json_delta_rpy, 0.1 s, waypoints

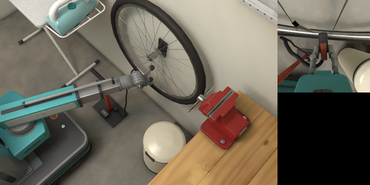R 734 -277 469, 49 5 -87, 13 -99 2, 21. Camera 144 -825 1880, 32 34 -89, 72 -70 -1

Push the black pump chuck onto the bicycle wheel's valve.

{"arm": {"position": {"x": 13.9, "y": 3.0, "z": 0.1}, "rotation": {"roll": 0.0, "pitch": -0.7, "yaw": -0.2}, "grip": 0.00}}
